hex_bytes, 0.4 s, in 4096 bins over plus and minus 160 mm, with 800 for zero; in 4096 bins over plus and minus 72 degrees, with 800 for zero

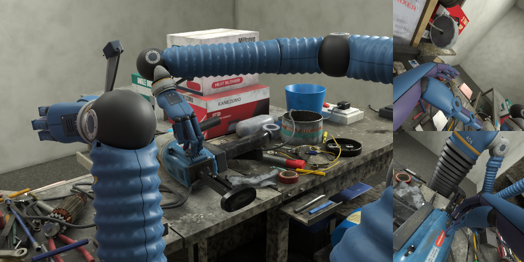R -33 391 982, 13 99 4, 45 -2 -89, 32, tips 15 18 145, 23 65 142, 6 65 142, -9 32 70. L -197 197 708, 2 17 99, 99 -15 1, 116, tips 15 27 139, 23 -111 142, 6 -111 142, -11 -111 137. Camera 510, -1 33 94, 100 4 0

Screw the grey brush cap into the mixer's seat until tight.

8017FE81F7F8803824D417FF8527FF80279F8008007A58018008008008008028037FF800800000800800800800800800800800800800800800
